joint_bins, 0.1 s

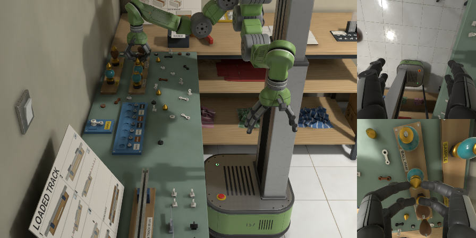R joints -6 20 9 84 119 149 135, 547 -145 102, 1 0 -100, 99 -16 1, 18, tips 18 -18 131, 18 16 131, -18 11 130, -18 -10 130. L joints 94 -31 92 55 111 158 -160, 54 565 209, 0 0 -100, 100 7 0, 126, tips 18 74 147, 18 -74 147, -18 -74 147, -18 74 147. Torso joints 744. Base. Camera 348 1728 1016, 0 -83 -56, -100 0 -1

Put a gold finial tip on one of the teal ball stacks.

128 127 128 129 129 127 129 39 128 127 128 128 129 128 128 128 128 128 128 128 128 128 128 128 128 128 128 255 128 128 128 128 128 128 128 128 128 128 128 128 128 128 128 128
